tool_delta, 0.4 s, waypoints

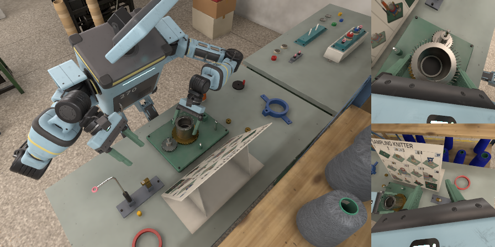R -180 575 348, 65 71 -27, -39 0 -92, 60. L -41 822 630, -36 78 -52, -82 0 57, 102. Base. Camera 1750, -3 78 62, 100 4 0

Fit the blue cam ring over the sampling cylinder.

R500500500 L498498443497495504500 B500500500
